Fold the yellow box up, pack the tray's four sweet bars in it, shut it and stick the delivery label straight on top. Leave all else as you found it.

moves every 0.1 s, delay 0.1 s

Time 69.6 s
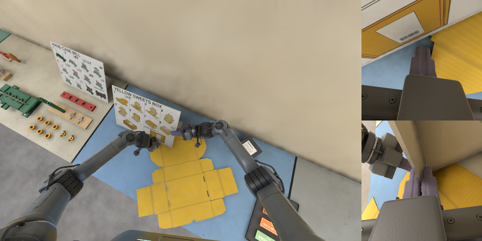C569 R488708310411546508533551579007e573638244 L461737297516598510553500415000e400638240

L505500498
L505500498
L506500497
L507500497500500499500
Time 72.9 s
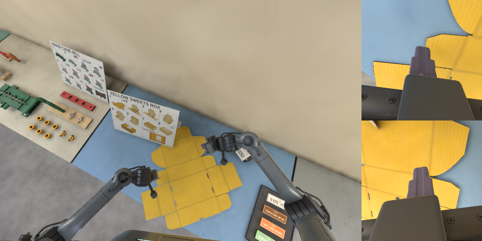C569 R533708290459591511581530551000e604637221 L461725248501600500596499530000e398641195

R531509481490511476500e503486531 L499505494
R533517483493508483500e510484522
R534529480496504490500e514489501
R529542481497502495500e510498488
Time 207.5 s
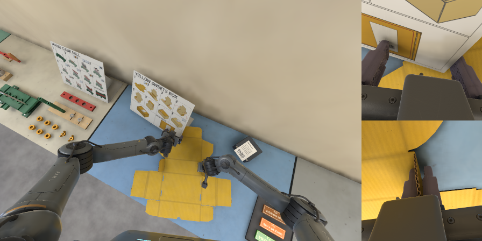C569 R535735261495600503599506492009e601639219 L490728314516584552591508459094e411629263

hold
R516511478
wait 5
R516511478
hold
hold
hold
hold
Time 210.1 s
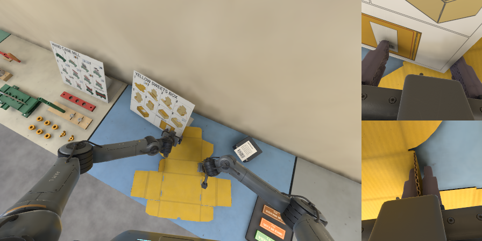C569 R535735261495600503599506491009e601639218 L491728314515584552591508459094e411629263

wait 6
R515512478
hold
hold
hold
R515512477
hold
hold
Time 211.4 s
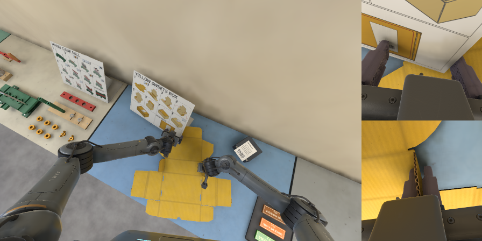C569 R536735260495600503599506491009e601640218 L491728314515584552591508459094e411629263

hold
hold
L480507524
hold
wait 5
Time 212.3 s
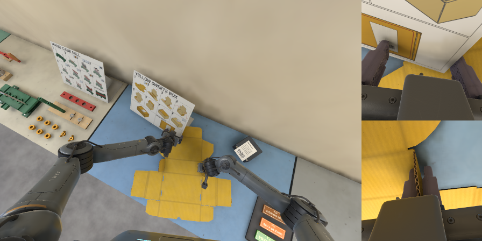C569 R536735260495600502599506491009e601640218 L491728314515584552591508459094e412629263

hold
hold
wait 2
R515511478497501494500
hold
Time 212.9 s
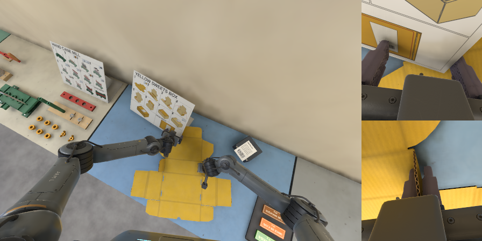C569 R536735260495600502599506491009e601639218 L491728314515584552591508459094e412629263

hold
hold
hold
hold
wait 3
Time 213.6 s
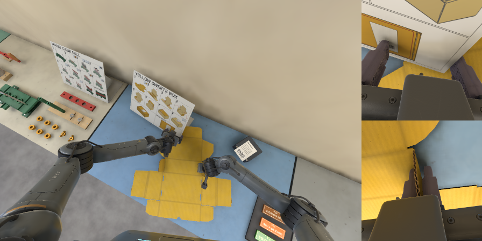C569 R536735260495600502599505491009e601640218 L491728314515584552591508459094e412629263

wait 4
R514512479
hold
hold
R515512479498500494500
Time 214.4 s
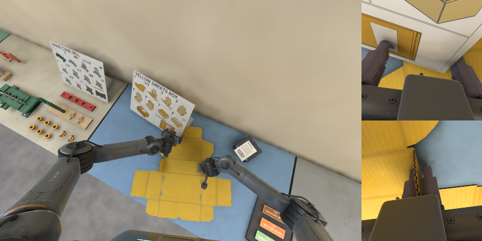C569 R535735260495600502599505491008e601640218 L491728314515584552591508459094e412629263

hold
hold
hold
hold
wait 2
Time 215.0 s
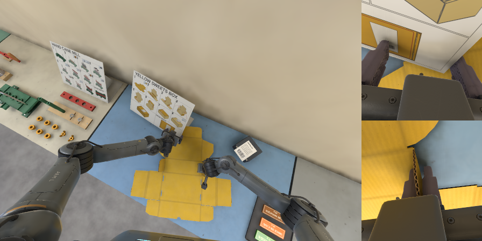C569 R536735260495600502599505491009e601640218 L491728314515584552591509459094e412629263

R514511478
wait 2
L479508524
hold
R500500499500500500500 L500500499500500500500
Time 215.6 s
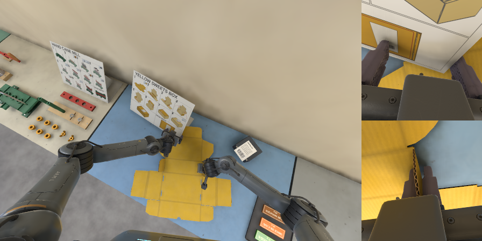C569 R536735259495600503599505491009e601640218 L491728314515584552591508459094e412629263

hold
hold
hold
hold
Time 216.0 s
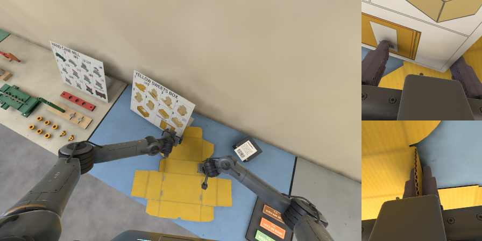C569 R535734259494600502599506491006e601639218 L491727313515584552591509459094e412629263

R501501500
hold
hold
hold
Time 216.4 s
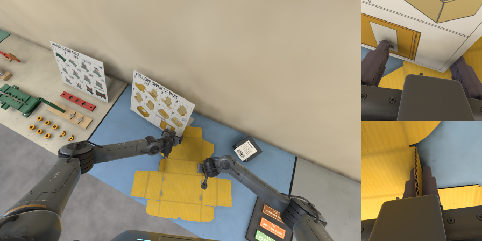C569 R535735259495600502599506491006e601640218 L491727314515584552591509459094e412629263

hold
hold
hold
hold
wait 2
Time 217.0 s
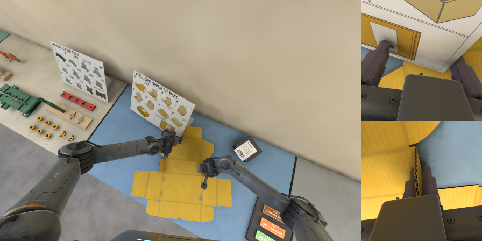C569 R535735259495600502599506491006e601640218 L491728314515584552591508459094e412629263

hold
hold
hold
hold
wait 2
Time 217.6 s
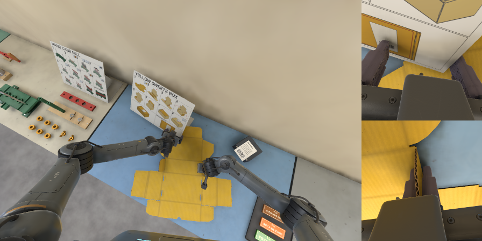C569 R535735259494600502599506491006e601640218 L491728314515584552591508459094e412629263

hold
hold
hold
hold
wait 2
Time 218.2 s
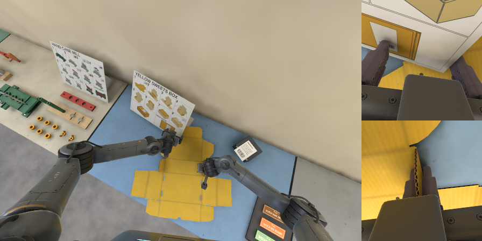C569 R535735259494600502599506491006e601640218 L491728314515584552591508459094e412629263

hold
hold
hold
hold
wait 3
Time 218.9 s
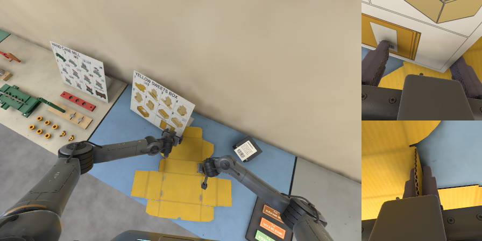C569 R535735259494600502599506491006e601640218 L491728314515584552591508459094e412629263

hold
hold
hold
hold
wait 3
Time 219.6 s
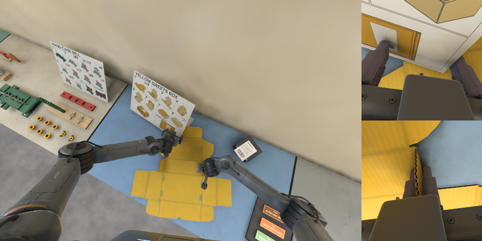C569 R535735259495600502599506491006e601640218 L491728314515584552591509459094e412629263

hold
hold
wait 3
L499500501
hold
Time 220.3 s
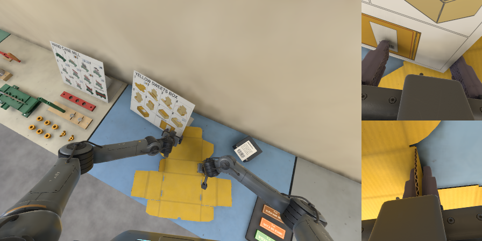C569 R535735259495600502599506491006e601640218 L491728313515584552591509459094e412629263

hold
hold
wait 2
R500500500500500500500
hold
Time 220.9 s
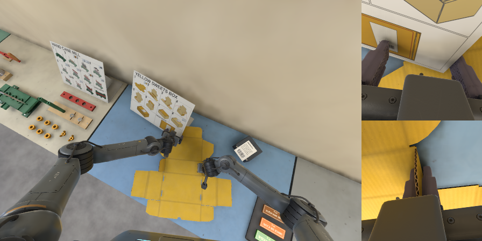C569 R535735259494600502599506491006e601640218 L491728314515584552591509459094e412629263

hold
hold
R501500500501500500512
L500501499
L500503497500501500500
